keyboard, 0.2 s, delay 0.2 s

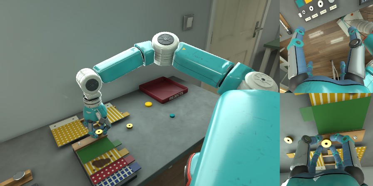R -175 462 522, 0 100 0, -96 0 28, 31, tips 0 -22 124, 22 0 123, 0 22 123, -22 0 123. L -305 199 90, 0 100 0, 48 0 88, 126, tips 0 73 123, 73 0 123, 0 -73 123, -73 0 123. Base. Camera 519, -2 50 87, 100 4 0

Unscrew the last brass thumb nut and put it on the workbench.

R> f1 e24
